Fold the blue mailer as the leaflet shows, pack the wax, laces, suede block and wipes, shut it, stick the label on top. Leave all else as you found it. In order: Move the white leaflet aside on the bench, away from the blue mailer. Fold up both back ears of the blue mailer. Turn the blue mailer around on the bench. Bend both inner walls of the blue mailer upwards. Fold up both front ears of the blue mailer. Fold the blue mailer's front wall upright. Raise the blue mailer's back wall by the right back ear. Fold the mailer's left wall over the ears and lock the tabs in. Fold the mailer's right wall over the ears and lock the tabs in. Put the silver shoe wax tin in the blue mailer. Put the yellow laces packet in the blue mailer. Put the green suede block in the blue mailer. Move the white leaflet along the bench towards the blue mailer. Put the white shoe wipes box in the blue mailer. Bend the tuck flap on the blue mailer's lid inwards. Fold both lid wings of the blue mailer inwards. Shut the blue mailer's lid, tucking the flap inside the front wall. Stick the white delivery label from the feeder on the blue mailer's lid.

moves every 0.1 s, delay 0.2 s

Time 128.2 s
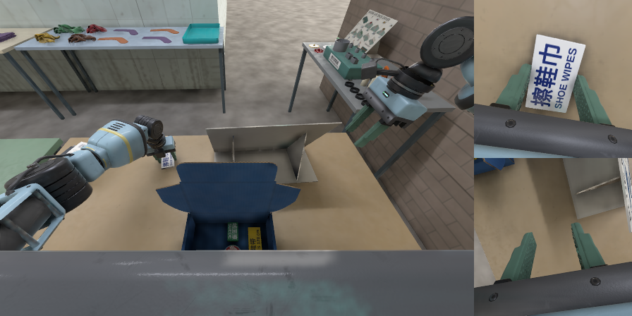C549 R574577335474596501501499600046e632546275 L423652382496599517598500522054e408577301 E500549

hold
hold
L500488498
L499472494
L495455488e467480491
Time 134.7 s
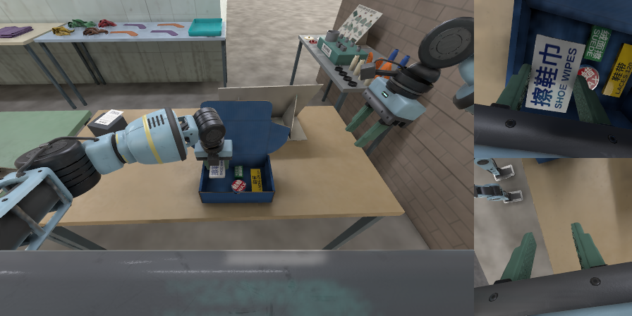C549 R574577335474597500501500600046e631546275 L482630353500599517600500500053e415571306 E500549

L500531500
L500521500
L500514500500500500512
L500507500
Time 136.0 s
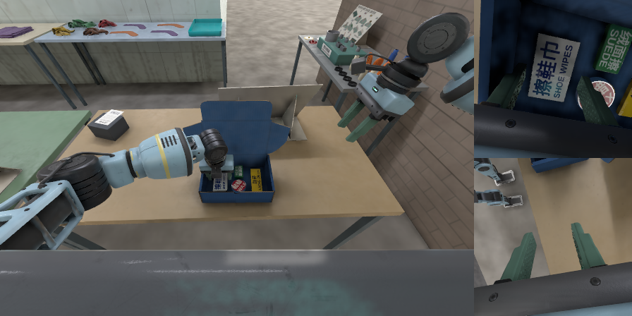C549 R568576340471596500501500600046e629546279 L483643353500598517600500500065e418578304 E500549

R452491539500500506500 L482446507503512498500e473473501
R451491539500500507500 L467454512504521495500e460478491
R451492539500500507500 L456462516506529493500e451482483
R451492538500500506500 L450465518507532492500
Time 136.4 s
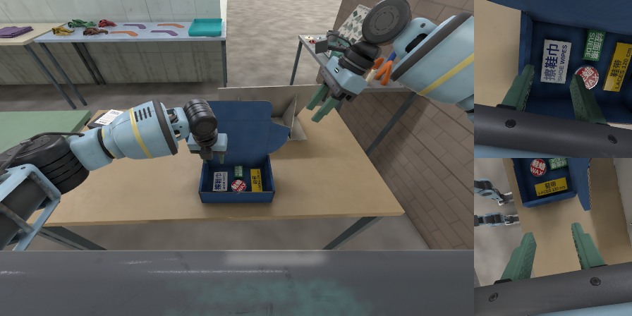C549 R548572356463593499500501600046e613545294 L478619355505598520599497487046e410566305 E500549

R453499535500500506500 L451468516507533493500
R462511525501501504500 L459469517508534493500
R472523513501501502500 L468474517508534492500
R480528505 L481481517508535492500
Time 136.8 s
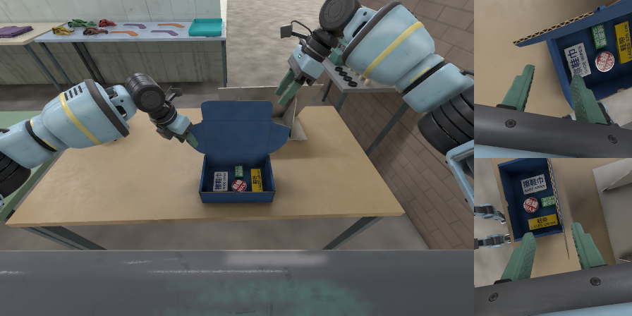C549 R529571372454589498500502600046e592543306 L458605362526594522581491443046e391560297 E500549

R486524502e494510501 L492485518509537492500
R492515501e499505500 L499489518509538492500
R497506500e501502500 L502493516509538492500
Re501501499 L510505512507531493500
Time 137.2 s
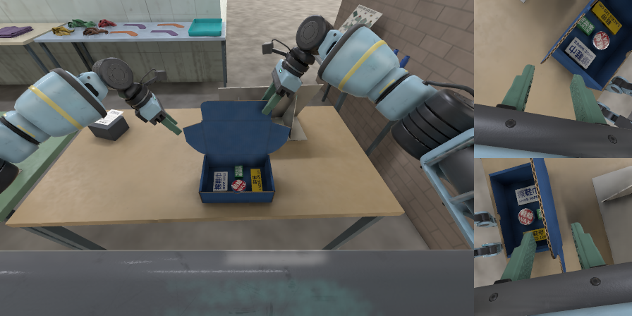C549 R520581374453588498501502600046e584547309 L450597370547587512540491409046e387559295 E500549

L519520508505521495500
L522528504503511498500
R500501500500500500460 L519526501501503499460
R500500500500500500460 L511516500501500500460
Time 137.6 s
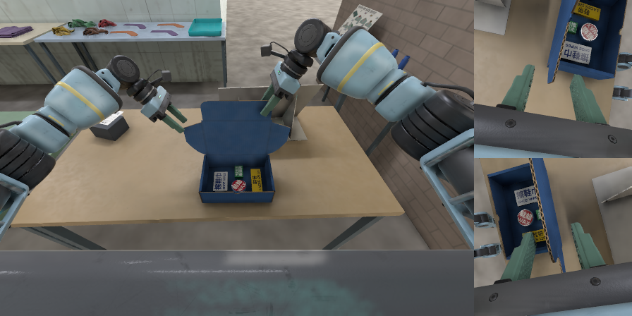C549 R520582374453588499501502600046e584548309 L456601374557582498500497400046e398561302 E500549

R500499500500500500460 L503506500501500501461
L500501500
hold
hold
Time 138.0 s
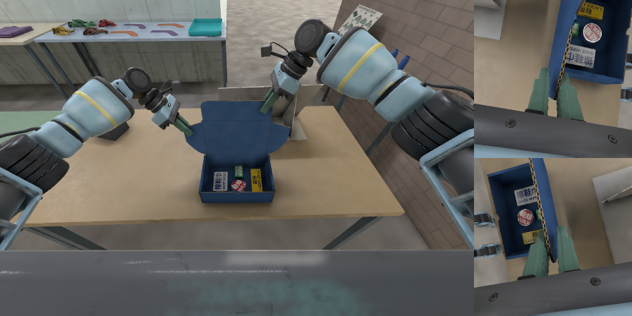C549 R520582374453588499501502600005e584548309 L459606374557582498499499400004e402565303 E500549

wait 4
R500501501
hold
hold
R501501496509500500500 L500500499501500500500
R501502492518500500500 L500500497503500500500
R501502488522500500500 L501500496504500500500
